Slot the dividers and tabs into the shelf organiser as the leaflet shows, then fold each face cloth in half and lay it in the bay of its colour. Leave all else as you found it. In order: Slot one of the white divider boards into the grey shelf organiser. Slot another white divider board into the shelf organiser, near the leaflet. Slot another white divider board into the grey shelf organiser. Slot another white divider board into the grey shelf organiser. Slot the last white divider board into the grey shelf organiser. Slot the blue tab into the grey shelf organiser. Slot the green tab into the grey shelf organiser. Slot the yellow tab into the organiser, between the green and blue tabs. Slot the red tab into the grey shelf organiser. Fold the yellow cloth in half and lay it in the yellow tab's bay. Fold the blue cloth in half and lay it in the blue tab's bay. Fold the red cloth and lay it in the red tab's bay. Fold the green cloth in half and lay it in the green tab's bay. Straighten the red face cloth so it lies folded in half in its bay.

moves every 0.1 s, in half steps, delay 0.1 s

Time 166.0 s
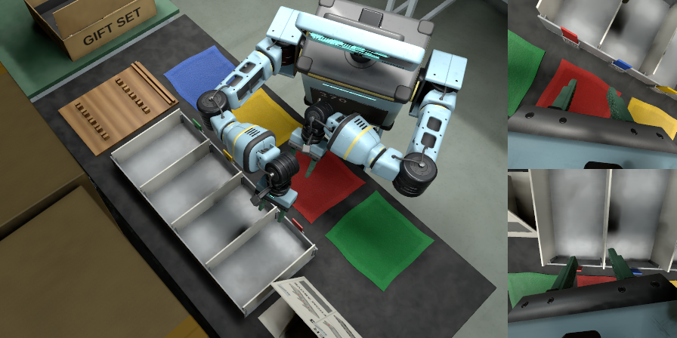C561 R509833404488598484419500558057e471794477 L535832439476592468419500558056e606786412

B452477471
B446475468
B442473466
B441473465
B442473465
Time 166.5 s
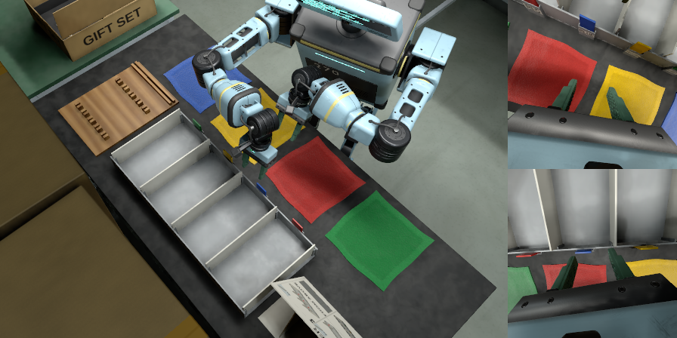C561 R496832446486598485426500567057e466794524 L525832478473592470426500567056e592786443

B445475467
B450477470
B457480474
B465483479
B474487484
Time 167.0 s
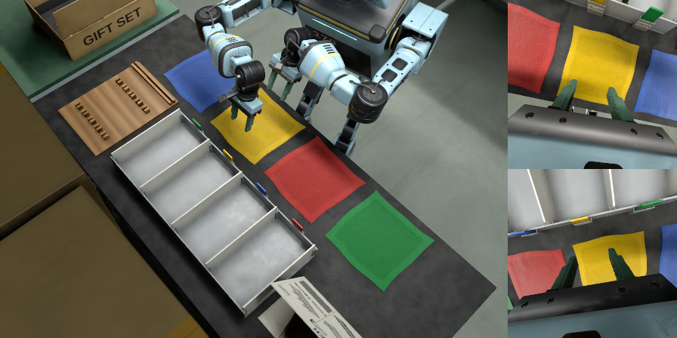C561 R488832488484598486434500575057e467794566 L521832517470591473434500575056e584786472

B485492491
hold
hold
hold
hold
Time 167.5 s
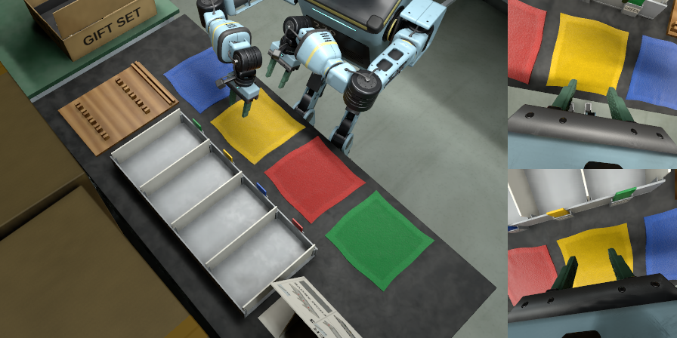C561 R487832495484598487436500577057e467794572 L520832524469591474436500577056e583786476

hold
hold
hold
R498508499 L500508497
R498516499 L500516497
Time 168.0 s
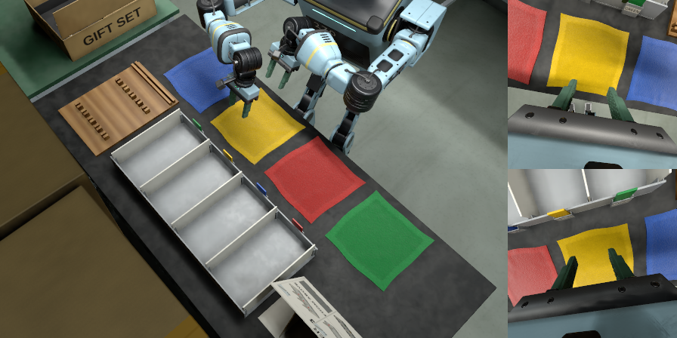C561 R487832496484598487436500577057e467794572 L520832524469591474436500577056e583787476

R498526499 L501526496
R498534499 L501532496
R497544498 L502542494500502500500
R495550496500502500500 L501550493
R495556496 L500556490
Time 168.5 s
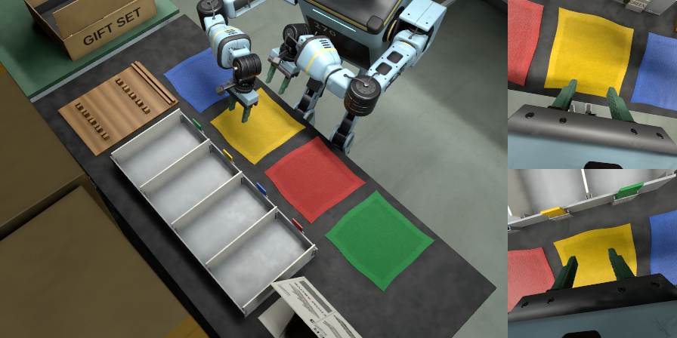C561 R486841495484598487436500577057e468800573 L520841523469591474436500577056e584793475

R494560495 L500560490
R495562496 L502562491500502500500e509530495
R495560496 L502562494e508528496
R498556499 L501558496e506530499
R500556500500502500500 L500554497e503530500
